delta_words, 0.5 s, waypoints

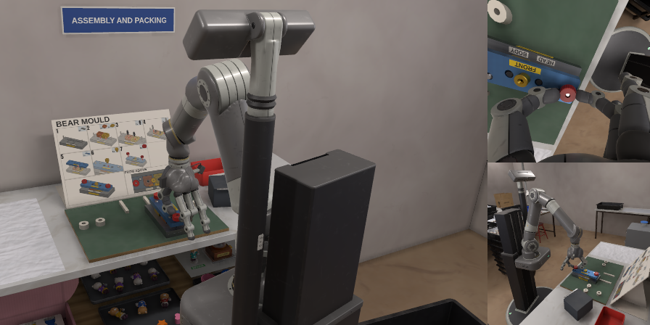R -155 747 1344, -1 100 0, 71 0 -70, 25, tips 0 -27 157, 30 98 175, 0 21 160, -30 100 175. Base. Camera 812, 2 38 92, 100 -6 0

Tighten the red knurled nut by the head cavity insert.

R right 1 ccw 41 open 10t500495500i500504498m500506500r500500500 B500500500
